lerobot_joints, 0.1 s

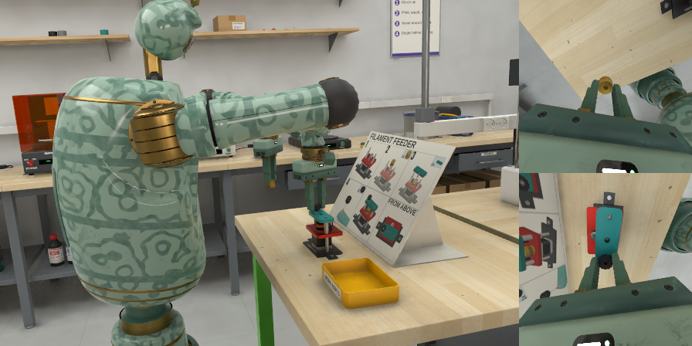R joints 106 12 -104 94 -110 92 -51, 454 -5 960, 0 0 -100, -97 -25 0, 24. L joints 109 54 -100 125 127 -103 59, 401 220 998, 0 0 -100, -68 -74 0, 25. Torso joints 315. Base. Camera 21 -1025 1262, 26 95 -19, 96 -28 -6
{"right_j1.pos": 105.9, "right_j2.pos": 11.8, "right_j3.pos": -104.1, "right_j4.pos": 94.3, "right_j5.pos": -110.5, "right_j6.pos": 92.1, "right_j7.pos": -51.3, "right_grip.pos": 22, "left_j1.pos": 109.0, "left_j2.pos": 54.3, "left_j3.pos": -100.4, "left_j4.pos": 124.6, "left_j5.pos": 126.6, "left_j6.pos": -103.0, "left_j7.pos": 59.1, "left_grip.pos": 23, "t1.pos": 315.0, "forward.pos": 0.0, "left.pos": 0.0, "turn_left.pos": 0.0}

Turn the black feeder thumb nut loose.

{"right_j1.pos": 107.7, "right_j2.pos": 11.2, "right_j3.pos": -106.3, "right_j4.pos": 94.2, "right_j5.pos": -107.6, "right_j6.pos": 89.5, "right_j7.pos": -78.6, "right_grip.pos": 0, "left_j1.pos": 109.1, "left_j2.pos": 54.4, "left_j3.pos": -100.3, "left_j4.pos": 124.6, "left_j5.pos": 126.6, "left_j6.pos": -103.0, "left_j7.pos": 59.1, "left_grip.pos": 1, "t1.pos": 315.0, "forward.pos": 0.0, "left.pos": 0.0, "turn_left.pos": 0.0}
